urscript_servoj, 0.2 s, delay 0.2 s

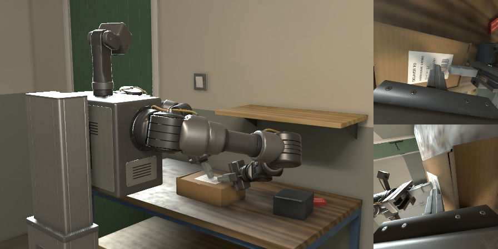R joints 78 33 -108 82 -4 35 -24, 586 -42 88, 0 94 -33, 1 -33 -94, 0. L joints 94 17 -104 90 -50 2 -18, 588 16 91, 16 -43 -89, -7 -90 42, 0. Torso joints 694. Base. Camera -759 -1103 598, 72 67 -17, 68 -73 -1
servoj([1.3570, 0.5675, -1.8817, 1.4264, -0.0680, 0.6112, -0.4172]) # right
rq_move(255) # right
servoj([1.6375, 0.2993, -1.8202, 1.5690, -0.8672, 0.0301, -0.3157]) # left
rq_move(255) # left
set_torso([0.694])
set_base([0.000, 0.000, 0.0000])

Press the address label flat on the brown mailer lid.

servoj([1.4682, 0.7387, -1.8724, 1.6032, -0.1384, 0.6215, -0.3854]) # right
rq_move(147) # right
servoj([1.7462, 0.4496, -1.7883, 1.7415, -0.9391, 0.0845, -0.2676]) # left
rq_move(149) # left
set_base([0.000, 0.000, -0.0002])
